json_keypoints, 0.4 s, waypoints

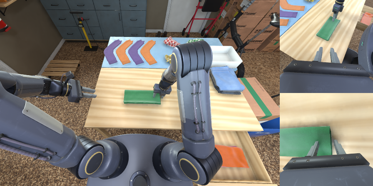R 468 -119 825, 0 14 -99, 0 -99 -14, 52. L 363 271 1009, 30 -64 -71, -91 -42 0, 25. Base. Camera 42 3 1528, 54 2 -84, 3 -100 0
{"right": {"points": [468.0, -135.9, 943.4, 468.3, -83.8, 829.5, 468.2, -154.7, 819.6]}, "left": {"points": [326.6, 348.1, 1093.9, 342.0, 261.6, 1009.0, 383.1, 280.9, 1009.0]}, "base": [0.0, 0.0, 0.000]}

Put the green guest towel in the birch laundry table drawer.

{"right": {"points": [467.8, -135.0, 937.4, 467.9, -82.9, 823.5, 467.9, -153.9, 813.6]}, "left": {"points": [326.8, 348.8, 1094.3, 342.2, 262.5, 1009.3, 383.4, 281.8, 1009.4]}, "base": [0.0, 0.6, 0.001]}
